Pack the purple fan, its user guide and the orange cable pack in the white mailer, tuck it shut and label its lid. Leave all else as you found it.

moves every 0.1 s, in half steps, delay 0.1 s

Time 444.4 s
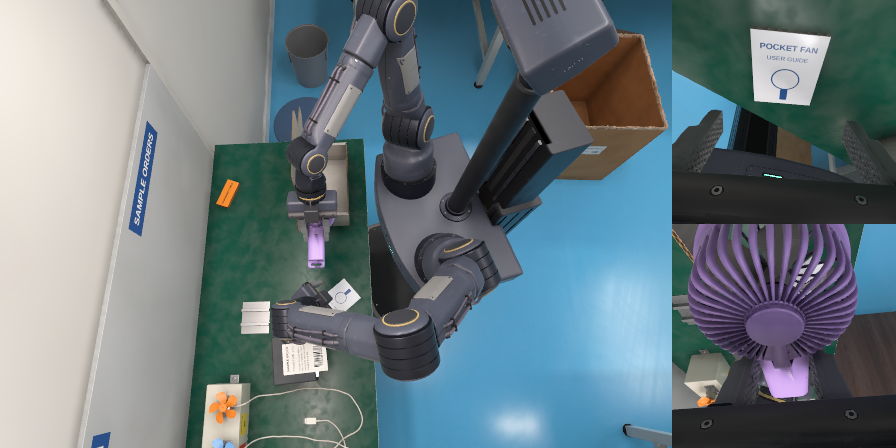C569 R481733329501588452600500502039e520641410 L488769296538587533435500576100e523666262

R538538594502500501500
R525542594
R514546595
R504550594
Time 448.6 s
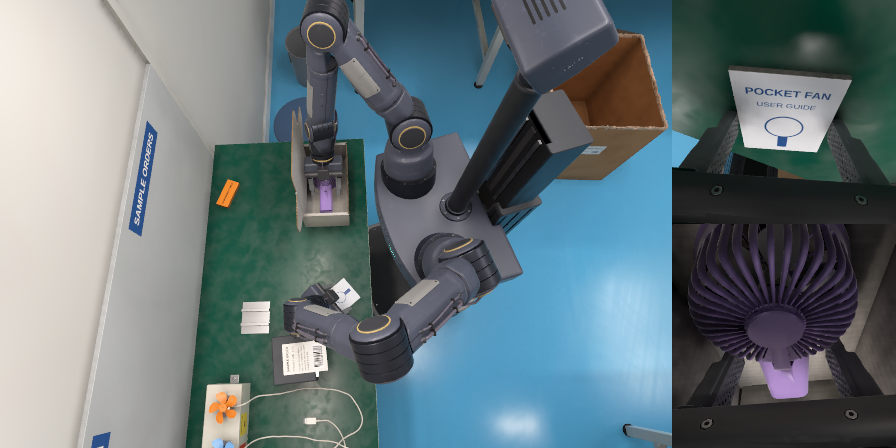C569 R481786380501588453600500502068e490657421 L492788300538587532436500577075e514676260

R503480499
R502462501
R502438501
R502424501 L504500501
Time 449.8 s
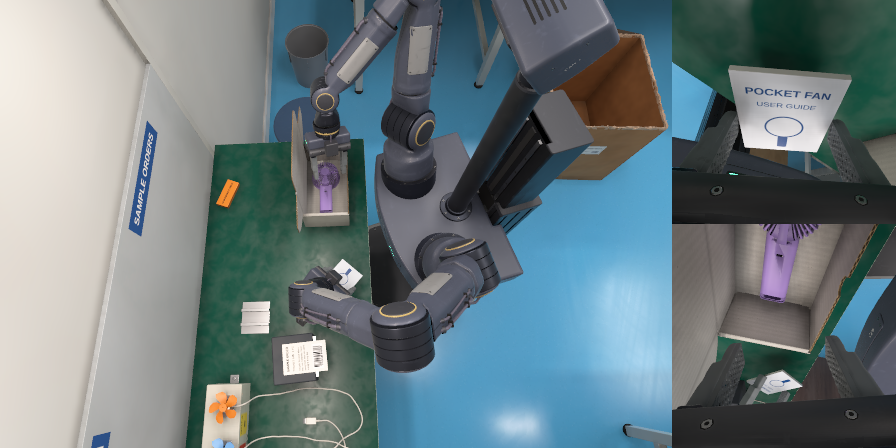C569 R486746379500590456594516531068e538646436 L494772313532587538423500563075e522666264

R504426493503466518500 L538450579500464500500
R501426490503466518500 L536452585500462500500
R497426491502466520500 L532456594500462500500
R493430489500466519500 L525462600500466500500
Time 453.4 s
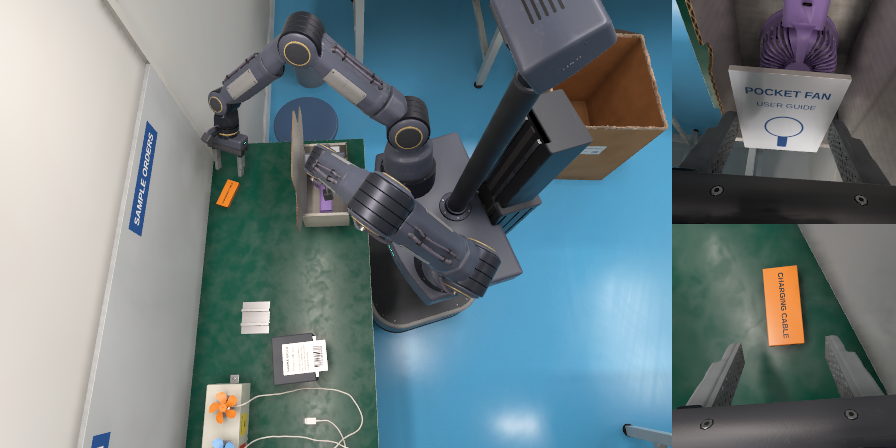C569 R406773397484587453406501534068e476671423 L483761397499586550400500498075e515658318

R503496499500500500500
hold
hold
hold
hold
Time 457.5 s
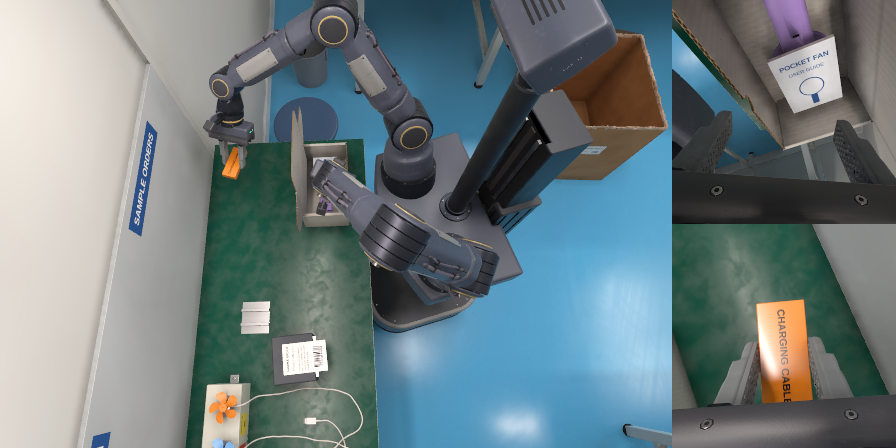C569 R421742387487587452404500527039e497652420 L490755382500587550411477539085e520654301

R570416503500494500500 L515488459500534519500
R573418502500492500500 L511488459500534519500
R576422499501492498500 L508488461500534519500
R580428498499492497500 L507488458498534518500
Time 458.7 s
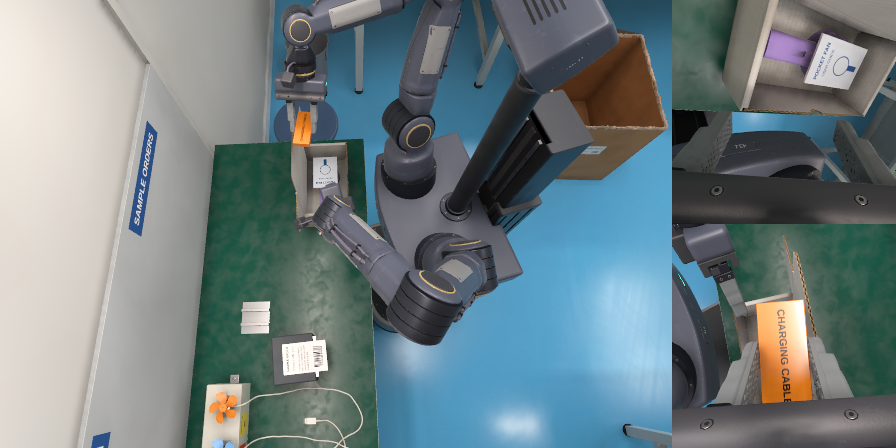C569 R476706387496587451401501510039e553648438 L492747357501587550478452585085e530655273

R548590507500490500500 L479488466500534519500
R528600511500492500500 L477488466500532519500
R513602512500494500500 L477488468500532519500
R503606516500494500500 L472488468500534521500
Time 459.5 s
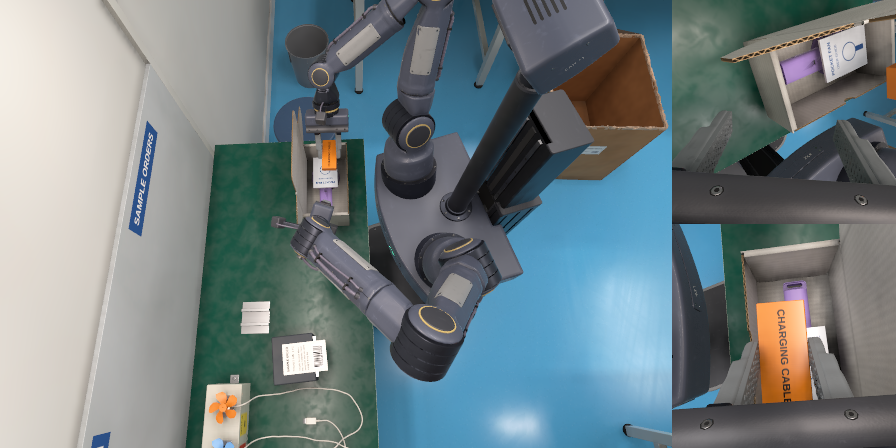C569 R486747392500586450400500500039e543645434 L480742343501587549535454581085e530662261

R492556512500498500500 L483494486501520511500
R497534510 L492496493500510508500
L499496497499504504500
L502498501
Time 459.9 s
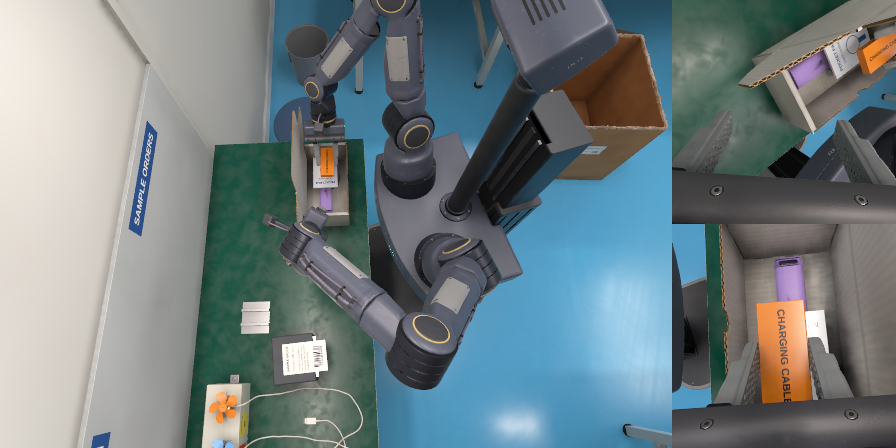C569 R483760394501586450400501498039e525644428 L476741340501587549551457575085e529664259

hold
R501498498
hold
hold
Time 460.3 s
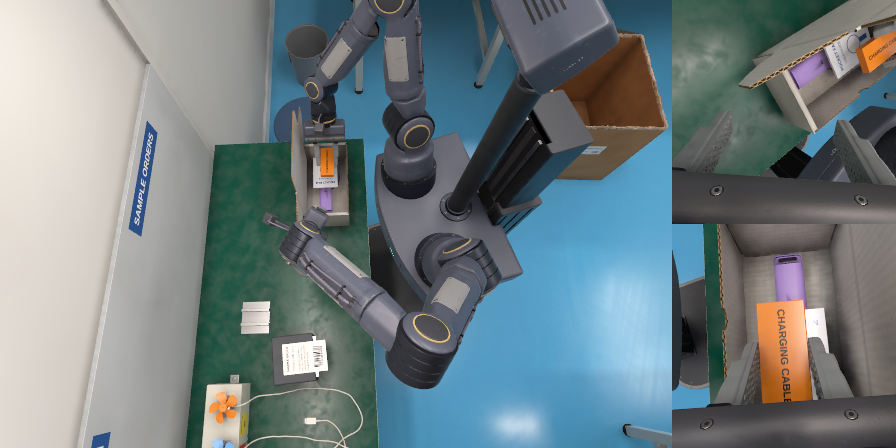C569 R483761394501586450400500498039e525644428 L476741340501587549552458574085e529665259

R501500498
hold
hold
R502498501
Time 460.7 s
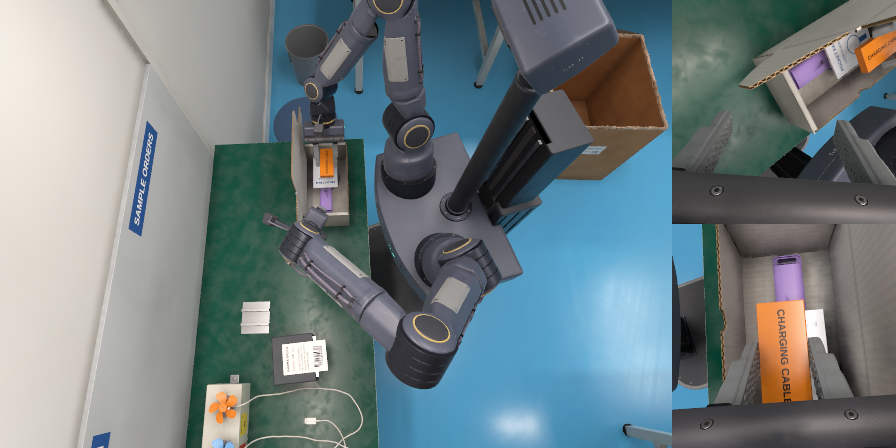C569 R483761394501586450400500498039e524644428 L476741340501587549552458574085e529665259

hold
R500500500
R496512501
R490528499
R492544500
R497554501
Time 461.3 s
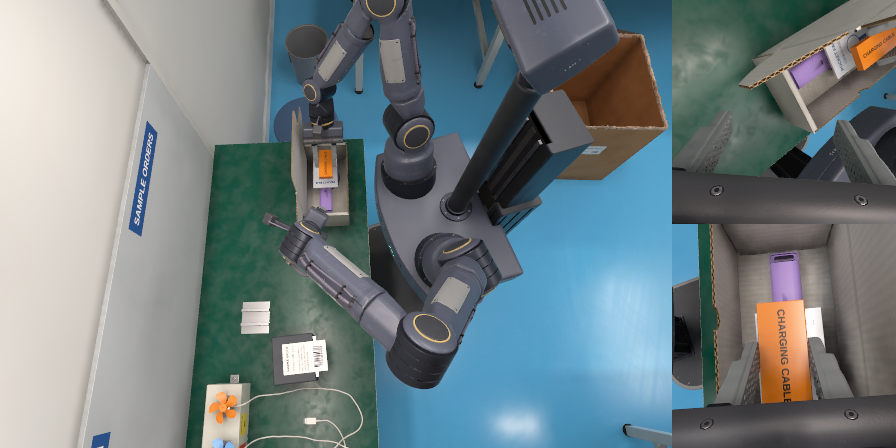C569 R482764394501586450400500498039e519645426 L476741340501587549552458574085e529665259

R502546501
R503530499
R503514499
hold
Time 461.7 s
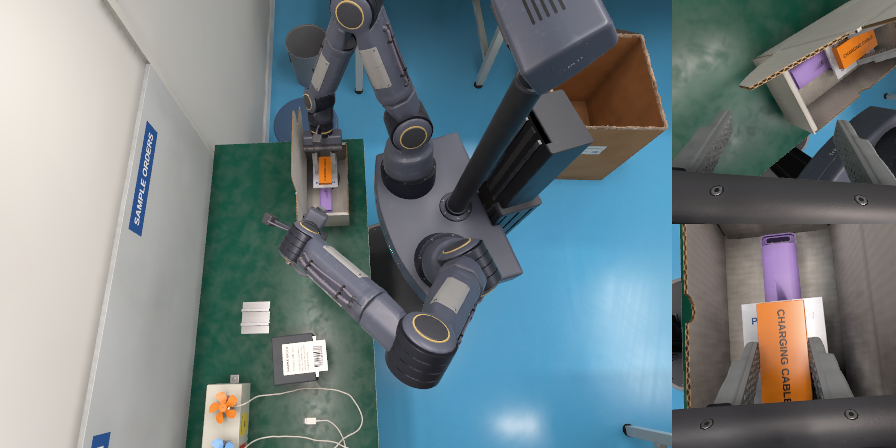C569 R481774394501586450400501498039e506649424 L476741340501587549552458574085e529664259

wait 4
R502500501
hold
hold
R502500501502500501515 L502498501502500501475
hold
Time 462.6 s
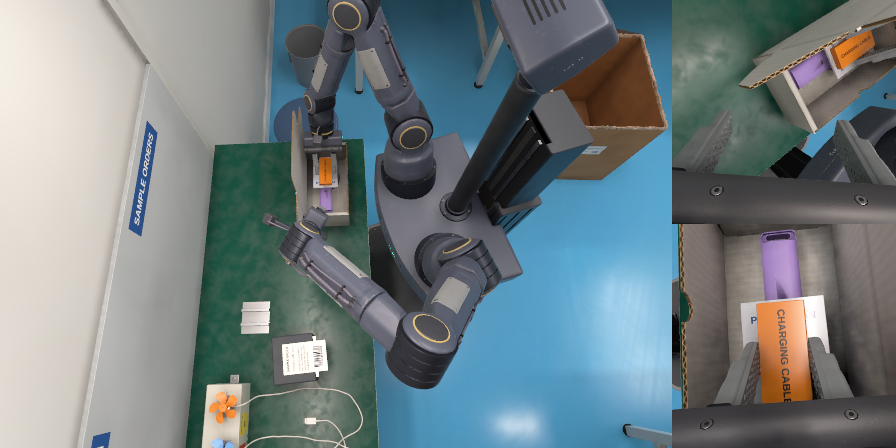C569 R481774394501586450400500498039e505649424 L476741339501587549552458574085e529664259

R502498501500500500500 L503498499500500500500
hold
hold
R502500501 L502500501
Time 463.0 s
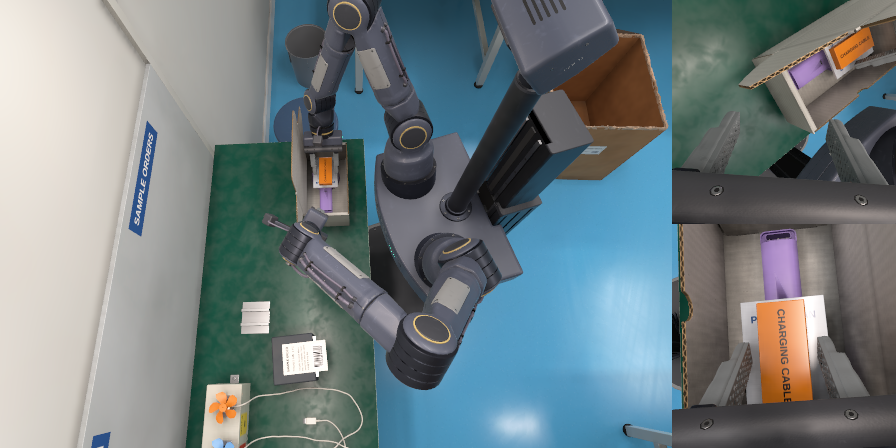C569 R481774394501587450400500498054e505649424 L476741339501587549552458574065e529665259

R502496501 L504500499
R502482501 L519498493499504502500
R504464501 L537496482500510506500
R507452504 L563496467501516511500
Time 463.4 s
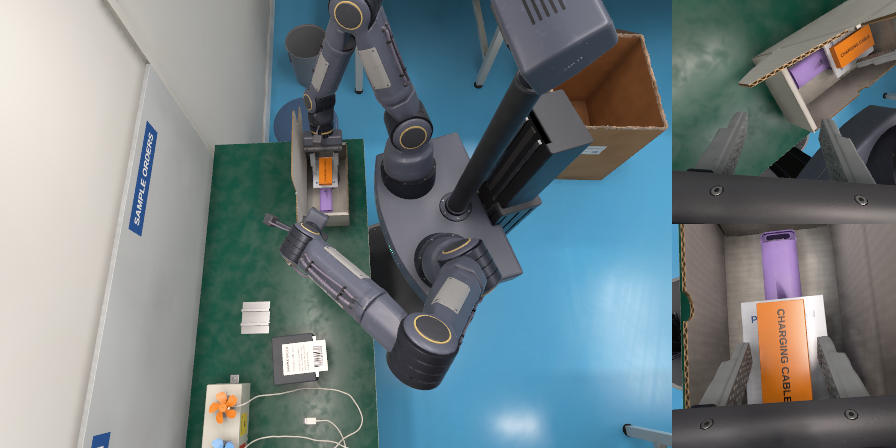C569 R481773394501587450400500498054e507648425 L477741339501587549553458574060e530664259

R513446510 L579494455500522513500
R522438530 L582490446500528515500
R530430551501500498500 L572488443499532516500e595488477
R527426567501500496500 L546484445501534517500
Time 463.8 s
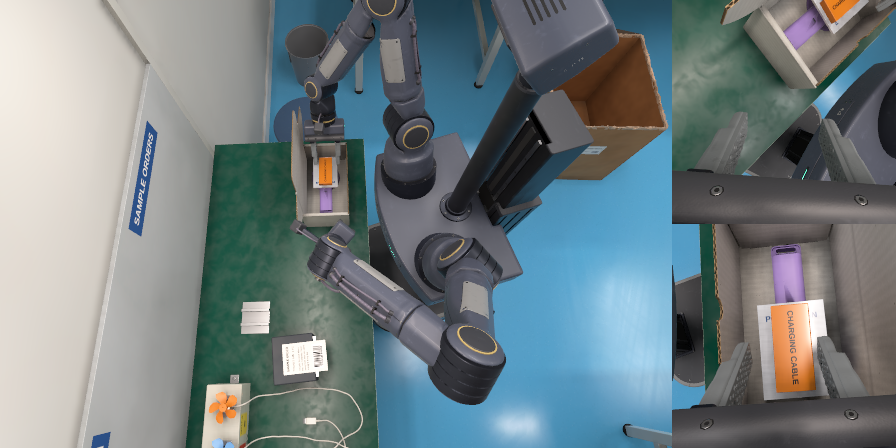C569 R484761398501587450400500498054e525644428 L492740330500587549568464564060e547660254

R519426579503500497500 L511480451501534517500
R503428585504498495500 L466476460501532517500
R488432586506498495500 L431476474499532516500
R467438584507500498500 L406480492499530516500
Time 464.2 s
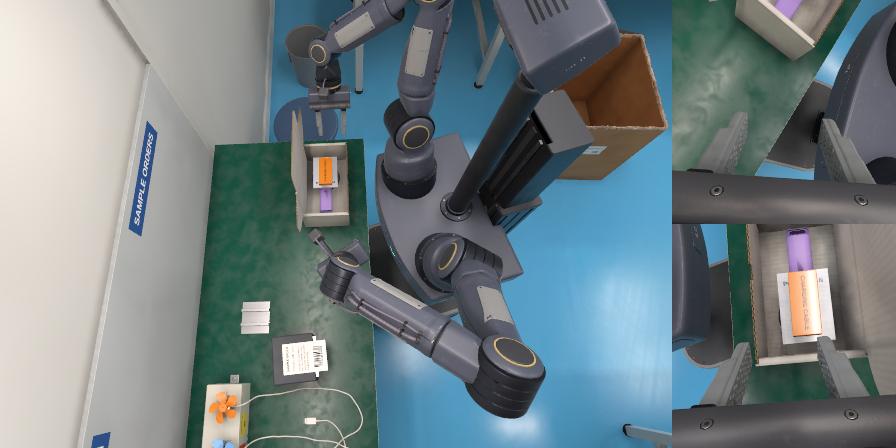C569 R488745414503588452400502498054e546645433 L495736320501587549585474545060e556662249

R451446583508500500500 L396486510499528516500
R432458575510498501500 L399494529500528519500
R420472563514498502500 L413504544500530521500
R425490537516500503500 L443514554498530520500
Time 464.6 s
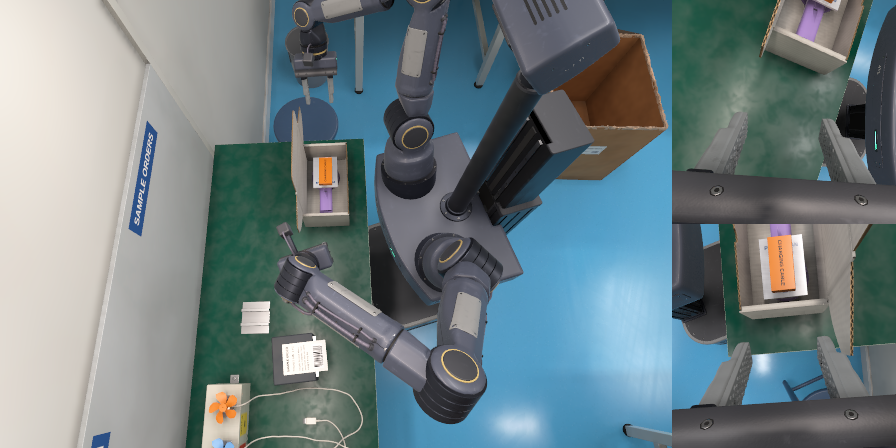C569 R477734432503590457400503498054e540644432 L474733321501587549596485525060e536671247

R443508514515500505500 L474520557498526518500e443528516
R467518492513500504500 L495520549502520515500e463522510
R488522479510500503500 L504514533501514511500
R499514483 L504506514500508506500
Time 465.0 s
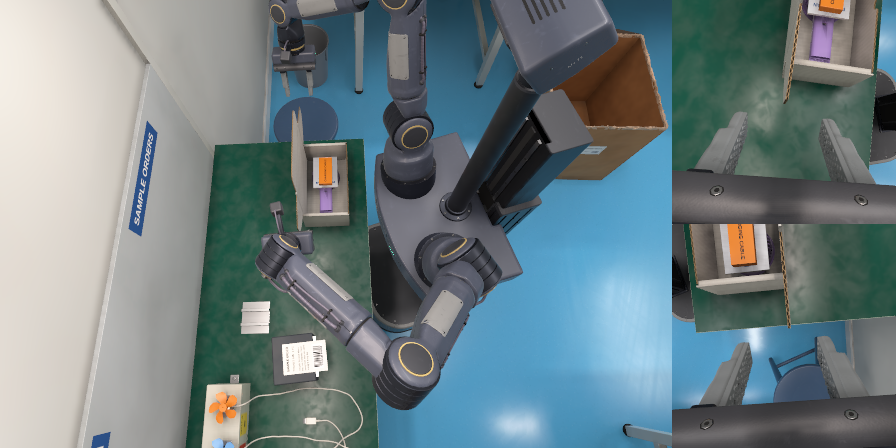C569 R465734436502594466400501498054e529644429 L466736331500588548600496507060e523677251

R502504492501500503500
hold
L503498499
hold
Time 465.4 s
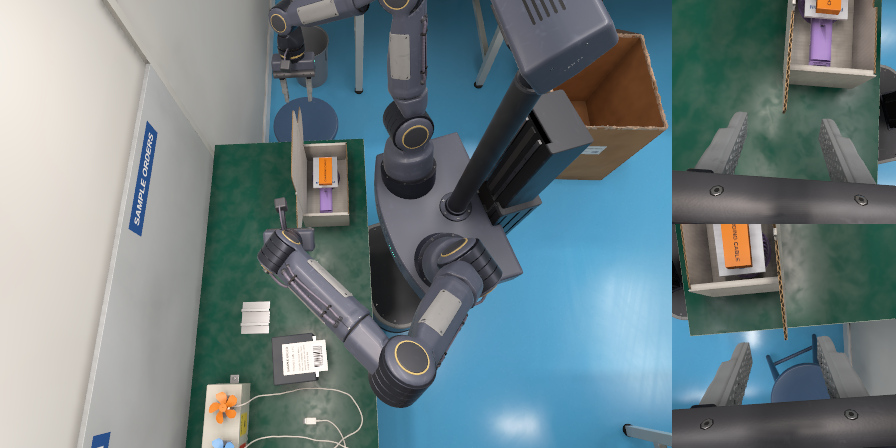C569 R464737434501595469400500498054e530644430 L466738334499587549600500501060e522678251

R498498499 L501498498 B499500500
R494498498 L497498497 B498500499
R493500496 L495500496 B496501498
R488498492500498500500 L492500493500498500500 B494501497
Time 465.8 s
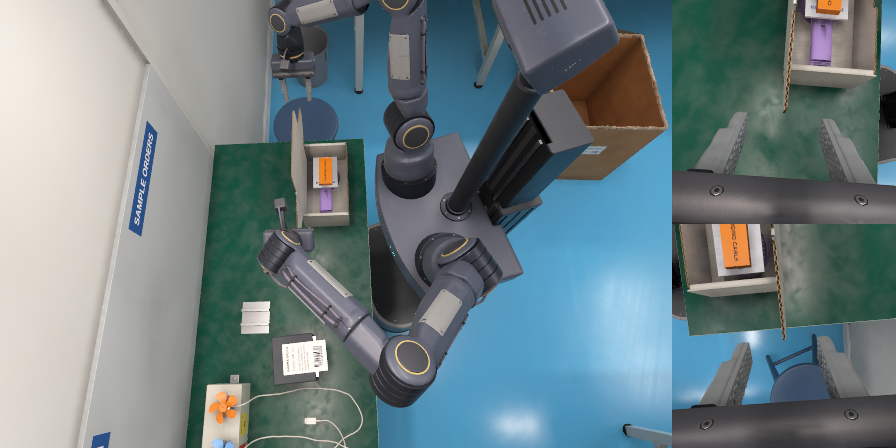C569 R464737434501595469400500498054e529644430 L466738334499587549600500501060e522678251

R484498491 L488498490 B492501497
R480498492 L486498491500498500500 B490501496
R476498490500498500500 L482498490 B489501495
R473498487 L481498488500498500500 B488501495
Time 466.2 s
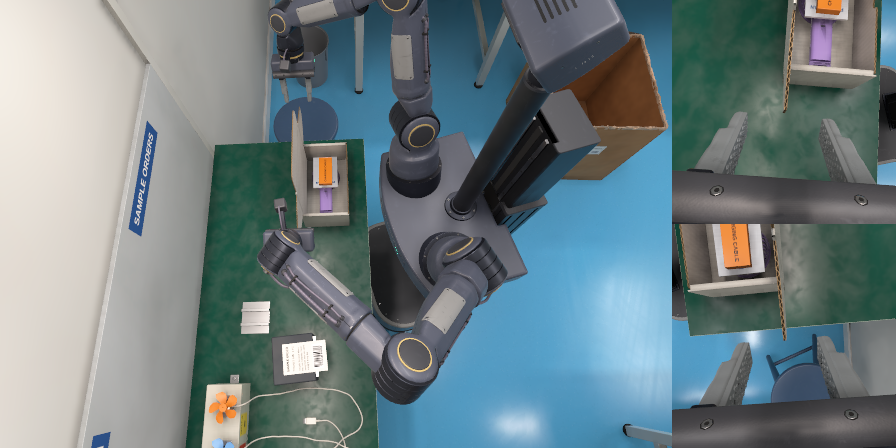C569 R464737434501595469400500498054e529644429 L466738334499587549600500502060e524678252

R471500487500498500500 L477500487 B487501495
R469498486 L477500487500498500500 B486502494
R465498485499498502500 L475498486499496502500 B485502493
R466498483499496502500e462506482 L474498483 B485502493
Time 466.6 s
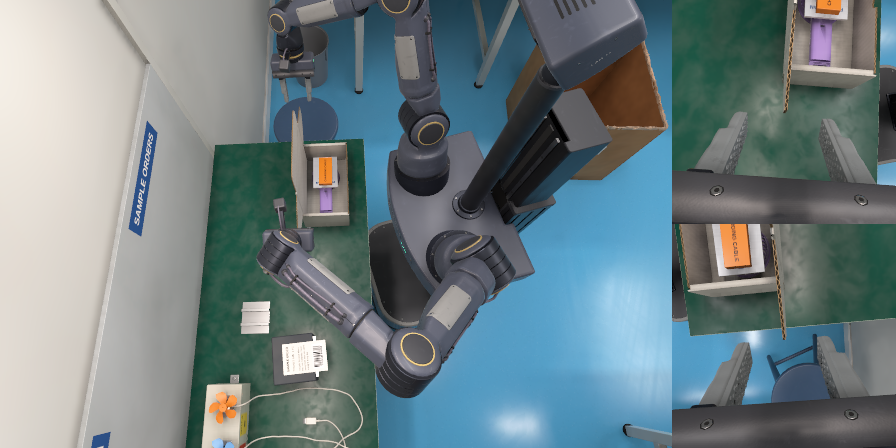C569 R464737434501595469400501499054e529645429 L466738334500587549600500501060e525680255

R466498483500496500500 L474498483500498500500 B484502493
R461498484 L472500483500496500500 B483502493
R463498484500498500500 L474498483 B484502493
R463500484 L471498485500496500500 B484502493
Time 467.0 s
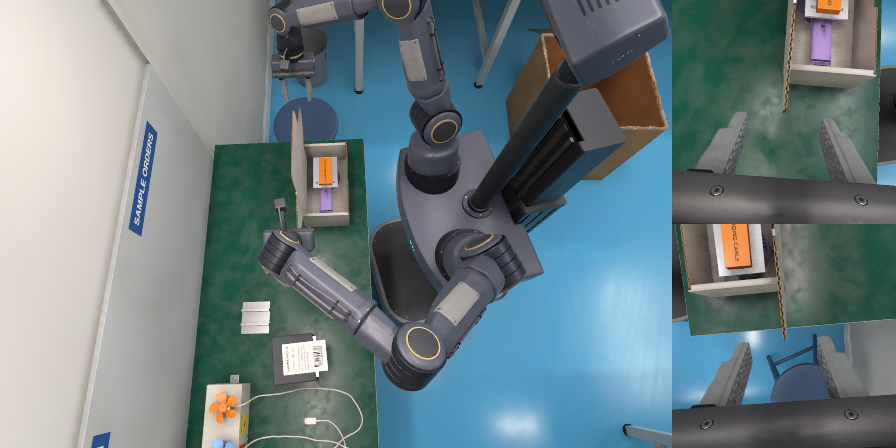C569 R464737434501595469400501498054e530646428 L466738334499587549600500502060e528682257

R461500484499498502500 L471500485 B484502493
R465498485499498502500 L476500484500498500500 B485502494
R467498485500496500500 L475498486 B485502494
R471498485 L477498487499498502500 B486501494
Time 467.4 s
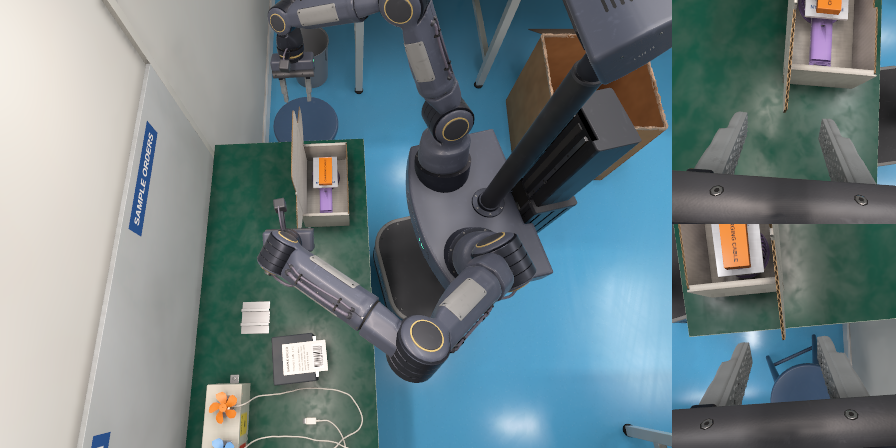C569 R464737434501595469400500498054e531649427 L466738334500587549600500502060e530684260

R473498487 L479500487 B487501494
R474498490499498502500 L483498488500496500500 B489501495
R478500489 L485498489 B490501496
R482500490500498500500 L486498491e491514501 B492501496
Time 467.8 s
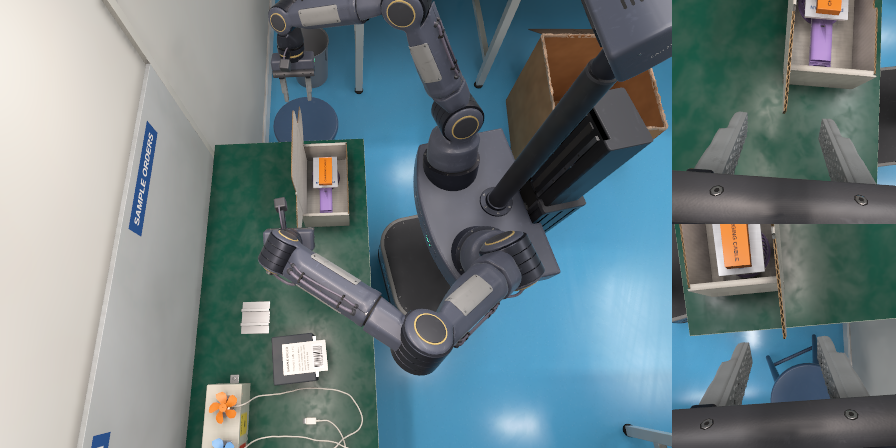C569 R464737434501595469400500498054e532651428 L466738334499587549600500502060e532685263

R485498493 L489500495 B493501497
R489498495 L491500495 B495501498
R493498496 L497498495 B496501499
hold
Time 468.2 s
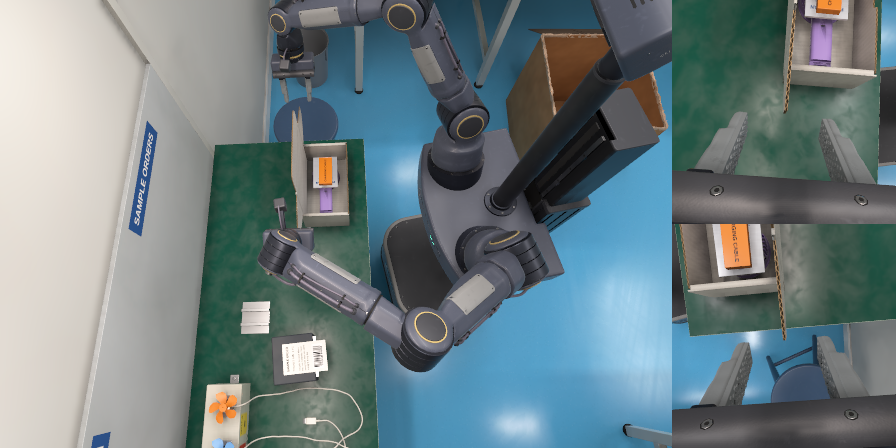C569 R464737434501595469400500498054e533653427 L466738334500587549600500501060e533687265

L501498498
hold
hold
hold
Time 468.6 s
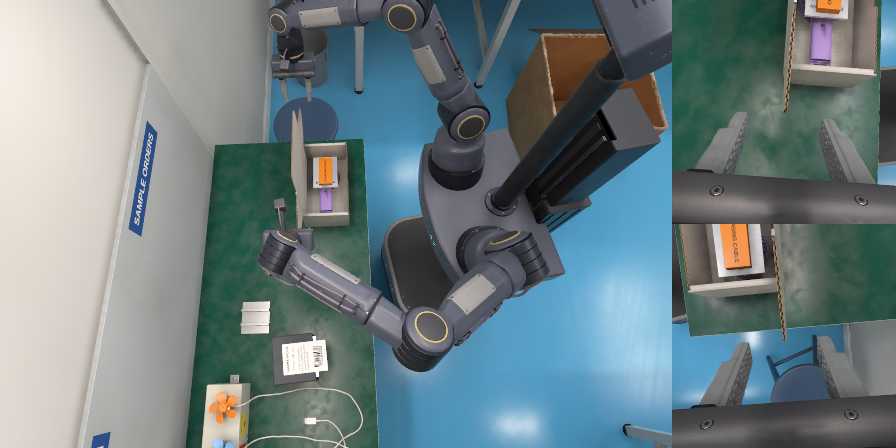C569 R464737434501595469400500498054e533653427 L466738334500587549600500501060e533687265

hold
hold
Re500510500 Le499508504
R503496499e503518499 L503496499e500514506
Re504522499 Le500516506
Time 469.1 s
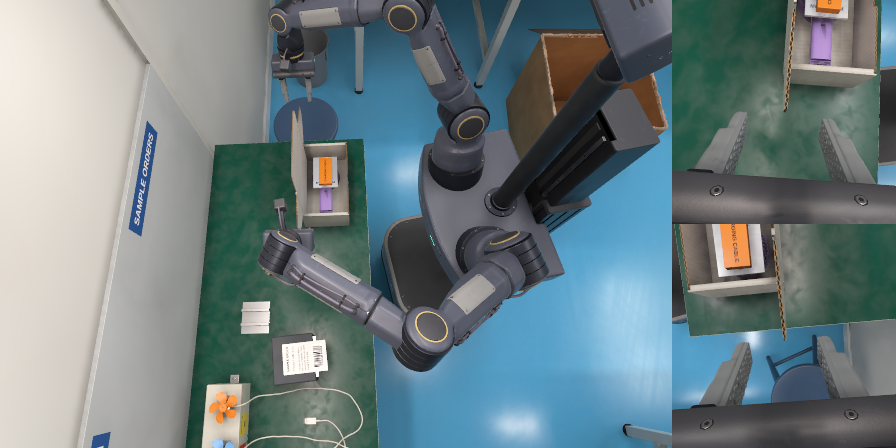C569 R464737434501595469400500498054e533653427 L466738334500587549600500501060e533688265

Re504524499 Le500518506
Re504530499 Le500524508
Re506534500 Le501526511
Re506538500 Le500528513
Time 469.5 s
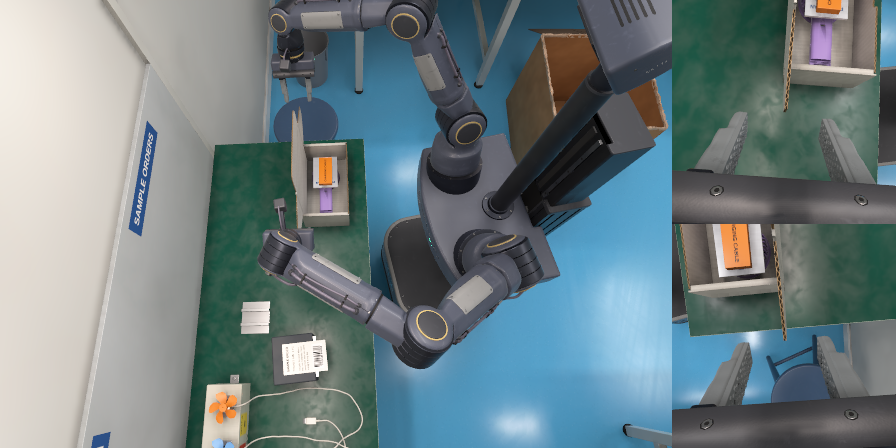C569 R464737433501595469400500498054e535658427 L466738334500587549600500501060e534692266

Re504540499 Le500528513
Re504540499 Le498530512
Re503540499 Le498530514
Re503540499 Le498530514
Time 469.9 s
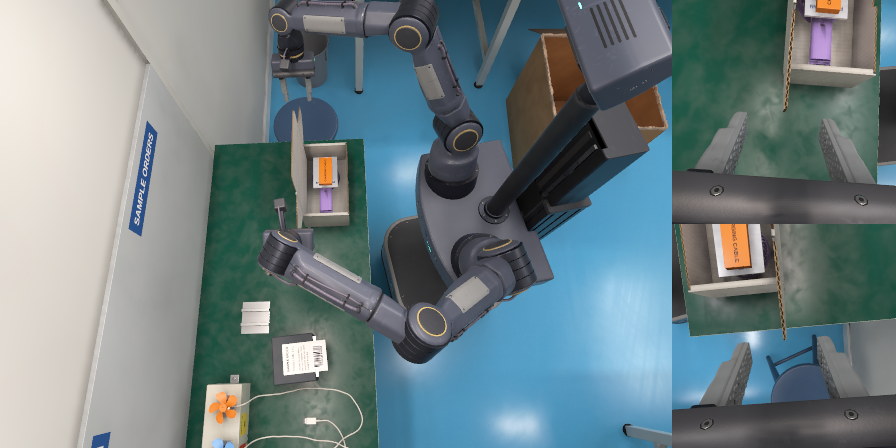C569 R464737434501595469400500498054e537666427 L466737334500587549600500501060e534697268

Re500536500 Le498528514
Re498532499 L502500501e498524512
R503500499e498530499 Le498522512
Re498526499 L503500499e497520510
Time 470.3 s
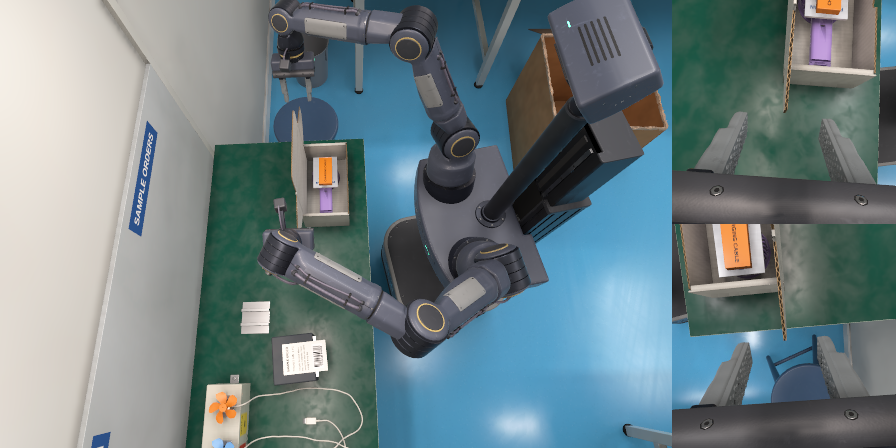C569 R464736433501595469400500498054e538674427 L466737334499587549600500501060e534703271

R502500501 Le498516508
R502500501 L503500499
hold
hold
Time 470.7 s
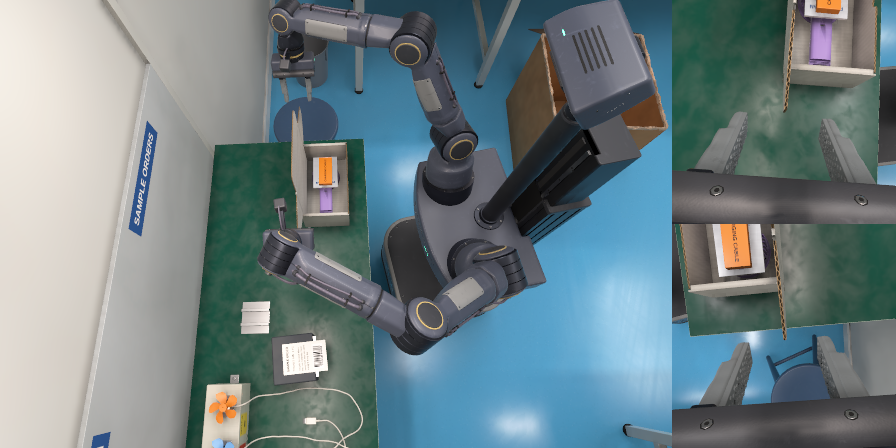C569 R464737434501595469400500498054e538678427 L466738334500587549600500501060e534706272

hold
hold
R502512494500500500472 L504510508500498500466
R502526488500498500500 L503524516
R501542484 L504540522
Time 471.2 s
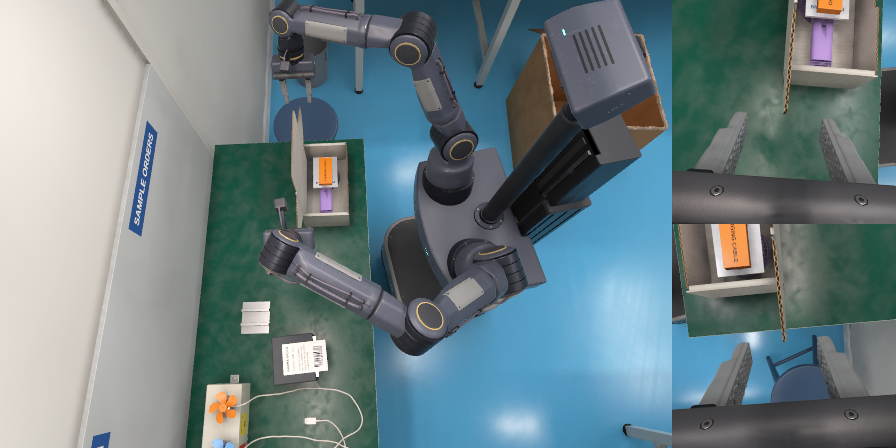C569 R464739433501595469400500498054e538678427 L466739335499587549600500502058e534706272

R502552482 L502550526
R503548484 L502546526
R502532488 L503530518
R502516492 L503514509
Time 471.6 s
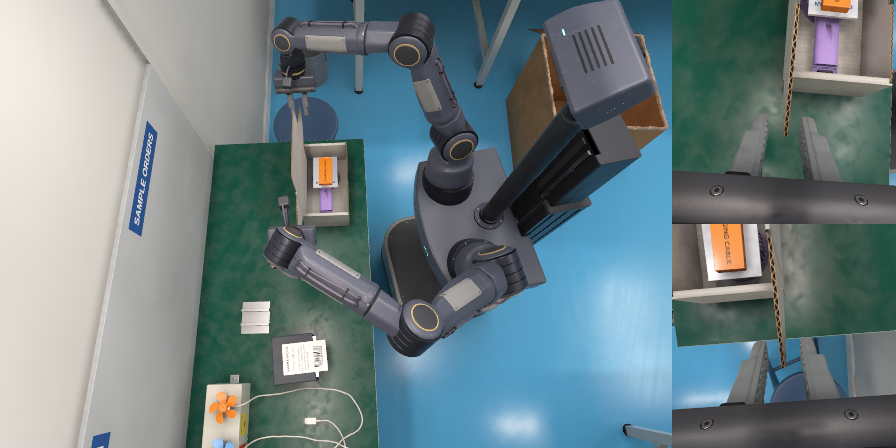C569 R464749430501595469400501497026e537678427 L466749340499587549600500502026e533708272

hold
hold
hold
R503498499502500501474 L503498499500500500474
hold
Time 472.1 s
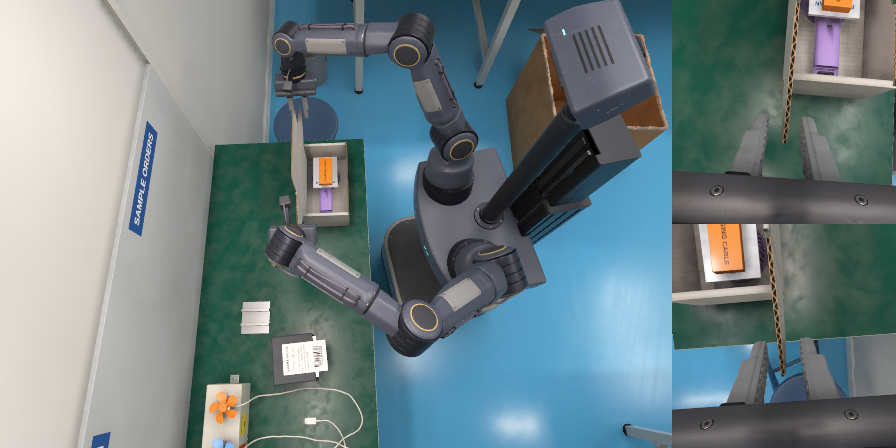C569 R464750429501595469400500497026e537678427 L466750341499587549600500502026e533709272

hold
hold
hold
hold
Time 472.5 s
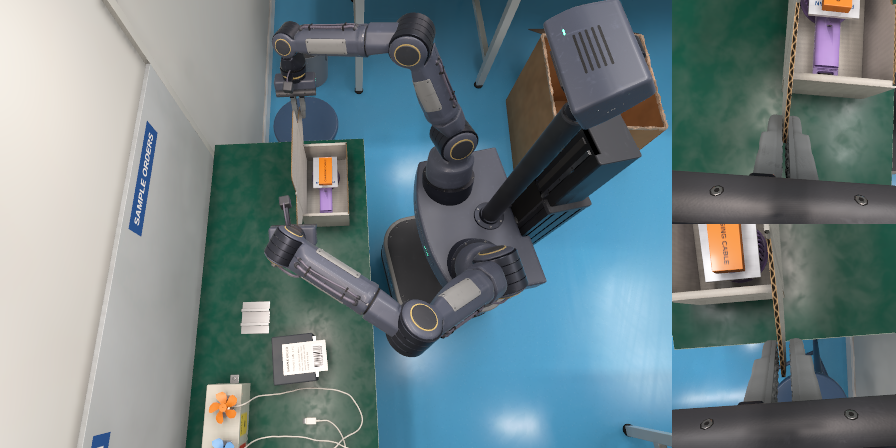C569 R464750429501595470400500497003e538678426 L466750341499587548600500502002e533709272

hold
hold
R504498499500504500500 L504498499500496500500
R508498500500510500500 L508498500500490500500
R513498500500518500500 L515500500500482500500
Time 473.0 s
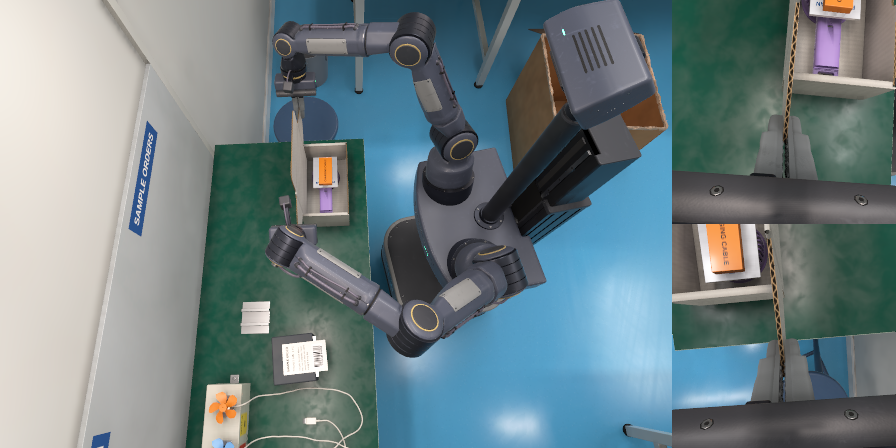C569 R464750429500595470400500500002e538678427 L466750341498587548600500504002e533708271

R517498499500524500500 L518498502500474500500
R522498496500530500500 L520498502500470500500
R525498495500534500500 L522498505500466500500e533474487
R525498493500536500500 L524498505500464500500
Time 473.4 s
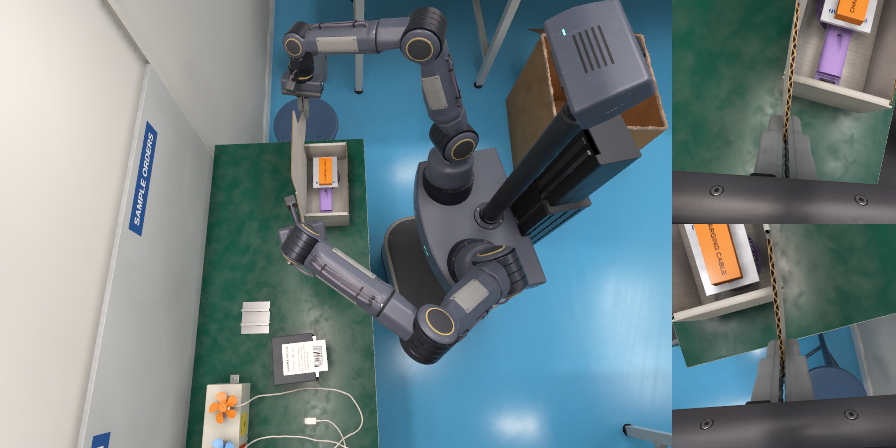C569 R467750429495595470401500516002e544675427 L469750341490587547598500521002e539703268

R523498493500538500500 L525498508500464500500
R522498490500538500500 L522498509500462500500
R523498488500538500500 L522498511500462500500
R523498488500536500500 L521498513500464500500
